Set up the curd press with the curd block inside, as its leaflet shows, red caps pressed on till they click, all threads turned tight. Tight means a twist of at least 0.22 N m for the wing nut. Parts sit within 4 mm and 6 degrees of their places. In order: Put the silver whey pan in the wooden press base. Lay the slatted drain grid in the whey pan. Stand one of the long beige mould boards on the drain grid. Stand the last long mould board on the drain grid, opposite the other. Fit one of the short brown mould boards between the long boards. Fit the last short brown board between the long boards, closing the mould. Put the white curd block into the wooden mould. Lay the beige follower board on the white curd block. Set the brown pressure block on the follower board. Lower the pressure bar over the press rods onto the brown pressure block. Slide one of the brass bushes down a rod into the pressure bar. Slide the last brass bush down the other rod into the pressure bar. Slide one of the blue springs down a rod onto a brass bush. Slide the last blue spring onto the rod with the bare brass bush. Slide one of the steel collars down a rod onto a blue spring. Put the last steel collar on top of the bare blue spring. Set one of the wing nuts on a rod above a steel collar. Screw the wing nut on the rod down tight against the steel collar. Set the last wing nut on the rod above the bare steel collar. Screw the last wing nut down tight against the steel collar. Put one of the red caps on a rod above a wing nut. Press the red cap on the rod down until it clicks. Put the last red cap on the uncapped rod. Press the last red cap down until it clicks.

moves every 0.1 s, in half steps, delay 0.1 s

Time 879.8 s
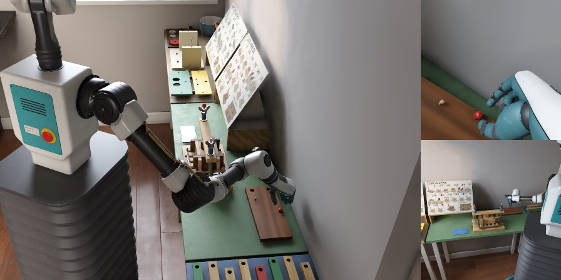C535 R571780562500600501599500511013t515527625i515566625m506544574r490540566l479539559e491716500

hold
R498496500
hold
R500504502
R500516504
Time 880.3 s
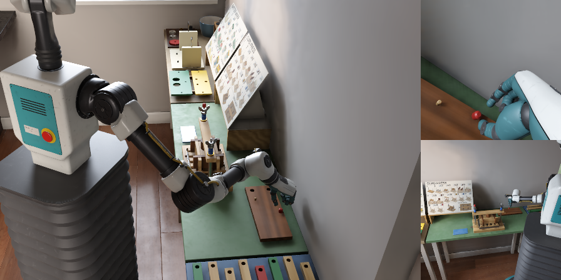C535 R571781561500600500599500511013t515527625i515566625m506544574r490540566l479539559e491716500

R500526506
R500528504498500500500
R498526504
R498522502
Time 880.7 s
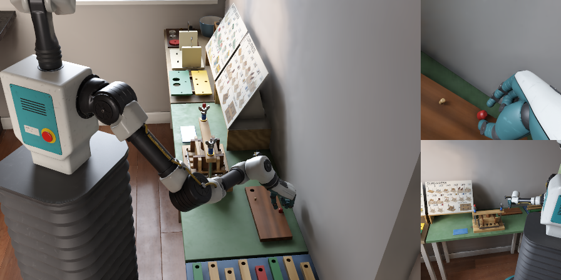C535 R572786562500600500599500511013t515527625i515566625m506544574r490540566l479539559e489719504

R498516500
R498506500
hold
hold
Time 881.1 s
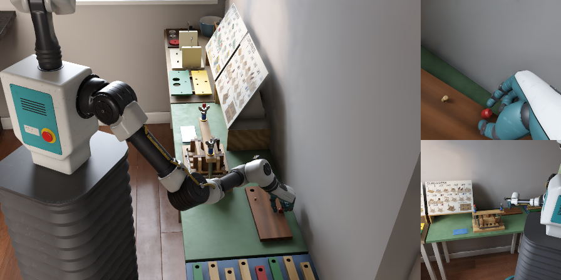C535 R572789562500600500599500511013t515527625i515566625m506544574r490540566l479539559e488721507

Rt500506500i500496500
hold
Ri500495500
Rt500506500i501495500
Rt500505500i501495500
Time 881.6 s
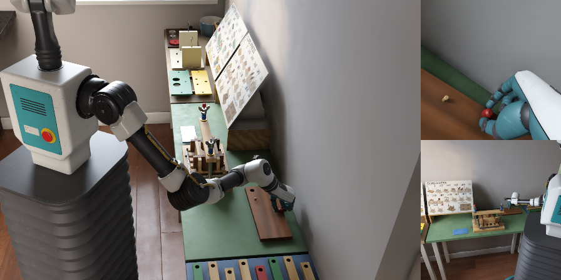C535 R572789562500600500599500511006t515532625i515563625m506544574r490540566l479539559e488721507

Rt500506500i501495500
Rt500504498i500496499
Rt501509497i501492497m500500498r500500498l500500498
Rt501514495i502487495m500500497r500500497
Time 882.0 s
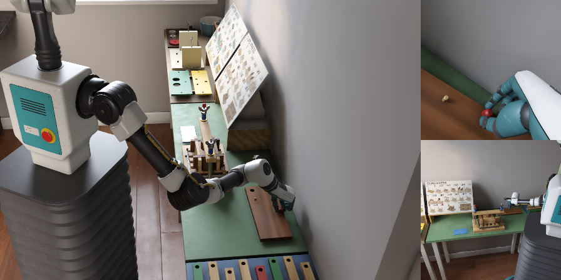C535 R572789562500600500599500511003t515534625i516560626m506544574r490540566l479539559e488721507

Rm500500497l501500497
Rt501515495m500500497r500500497
Rm500500497r500500497l501501498
Rm500500497l500500498
